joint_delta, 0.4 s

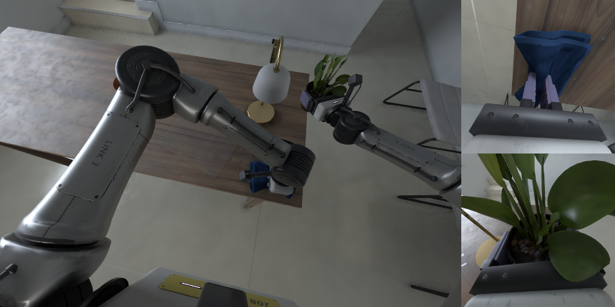R joints 81 50 -102 100 -11 -24 -82, 667 -200 120, 86 44 -25, 45 -89 0, 83. L joints 94 0 -107 109 89 -72 22, 345 -103 59, 0 0 -100, 100 5 0, 12. Torso joints 312. Base. Camera 215 11 576, 36 7 -93, 20 -98 0

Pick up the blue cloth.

R511598493597487549486489 L560549563539574451533495 B500500500
